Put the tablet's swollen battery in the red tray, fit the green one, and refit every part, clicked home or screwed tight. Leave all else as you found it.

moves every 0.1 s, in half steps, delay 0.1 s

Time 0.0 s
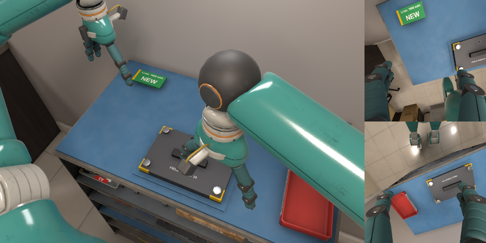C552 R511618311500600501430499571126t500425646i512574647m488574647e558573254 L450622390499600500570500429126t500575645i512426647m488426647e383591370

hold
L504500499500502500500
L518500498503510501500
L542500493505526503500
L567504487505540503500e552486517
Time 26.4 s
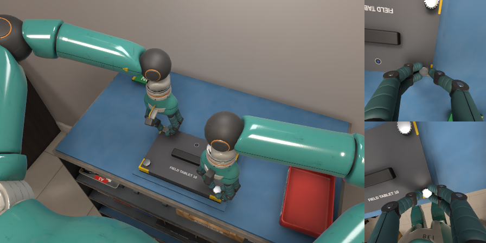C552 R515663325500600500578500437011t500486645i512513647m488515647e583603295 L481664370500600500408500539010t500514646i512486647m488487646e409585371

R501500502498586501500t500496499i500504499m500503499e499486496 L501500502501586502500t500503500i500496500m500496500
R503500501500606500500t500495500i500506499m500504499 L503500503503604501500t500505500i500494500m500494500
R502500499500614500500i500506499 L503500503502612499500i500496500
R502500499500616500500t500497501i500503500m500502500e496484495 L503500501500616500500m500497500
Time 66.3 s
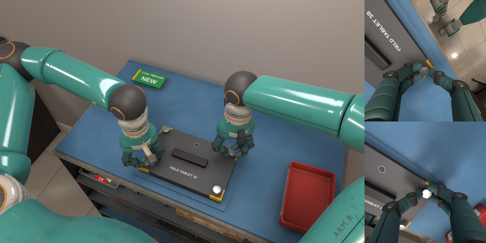C552 R527663351500600500595500530009t500487645i512512646m488514647e573584296 L469664344500600500416500446009t500514645i512487646m488488646e402605377

R504498499501384502500t500513494i500492497m500490496 L503498497499384498500t500486494i500511496m500511496
R504498499500386500500t500515493i500491496m500488496 L504500499499384498500t500485493i500512495m500512495e503480495
R504500501500386500500i500490495m500488495 L504498499498386501500
R504498501501384502500i500490496e508514499 L504498501497384499500
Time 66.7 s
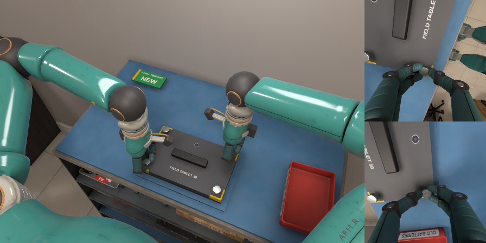C552 R528663350500600500538500592009t500487645i512512646m488514647e575588296 L470664343500600500488501401008t500513645i512487646m488488646e402601376

R505498503501384502500i500491496 L504500501499384498500
R505498503500386500500 L503498501499386498500
R504498505501386502500e506514500 L503498503499386498500e500480494
R504498505501386502500 L503498503500384500500
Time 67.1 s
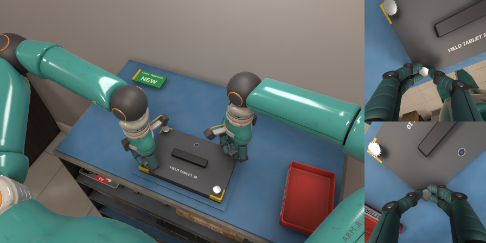C552 R528663350500600500453500588009t500487645i512512646m488513646e578592297 L470664343500600500569500427008t500513645i512487646m488489646e402599376

R504498505503386501500 L503498503500384500500
R502498506501384502500e503512503 L501500504499386498500e498486494
R502498508500384500500 L501498504499384498500
R500498506502386499500 L499498504499386498500e496482493
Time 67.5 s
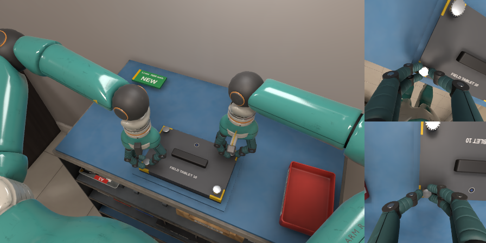C552 R529663350500600500402500520009t500487645i512512646m488514646e579596297 L470664344500600500600500506008t500513645i512487646m488488646e403595375

R500498506503386501500 L499500504499386498500
R498498507501386502500e501510504 L499498504499386498500
R498498507500386500500 L497498503497384499500
R497498505500384500500e499510504 L497500503499384498500e498484492
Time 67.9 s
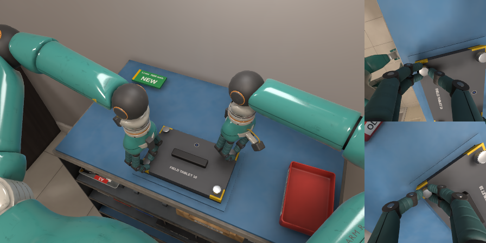C552 R529663351500600500421500438008t500488645i512513646m488514646e579599297 L470664344500600500559500580008t500513645i512487646m488488646e402592373

R495498504501384502500 L496500501500386500500
R497498503501384502500e501510504 L496498501500386500500e499482492
R496498501501390502500 L496498501498390501500
R496498501502404499500 L497498499498404501500e499482492
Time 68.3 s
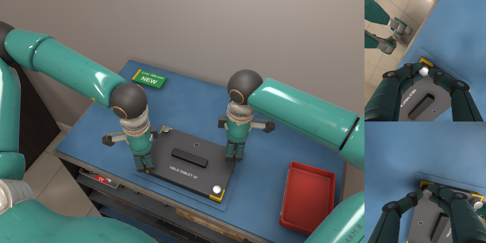C552 R528663352500600500498500400008t500488645i512513646m488515646e580602298 L470664345500600500476500597008t500513645i512487646m488488646e402588372

R498498501502428499500 L497498499500426500500
R498498501500458500500 L497498499500458500500t500487494i500509497m500509497
Lt500490496i500507498m500507498
L500500500500498500500t500488495i500509497m500509497
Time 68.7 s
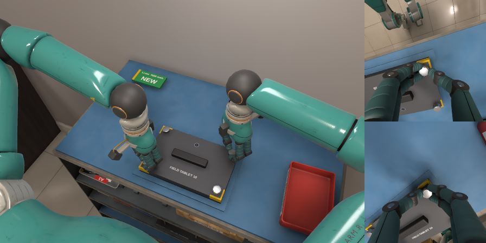C552 R528663352500600500550500414008t500488645i512513646m488515646e580604299 L469664345500600500429500570008t500513645i512487646m488488646e402586371

Lt500490495i500508497m500508497
hold
Rt500511495i500492497m500490497 Lt500492497i500506498m500506498
Rt500504498i500497499m500497499 Lt500497499i500502499m500502499
R500498500500506500500t500499500i500501500m500501500 L498500501500506500500t500501500i500499500m500499500
R500498500500530500500t500498500i500502500m500502500e497488499 L500500500500530500500t500502500i500498500m500498500
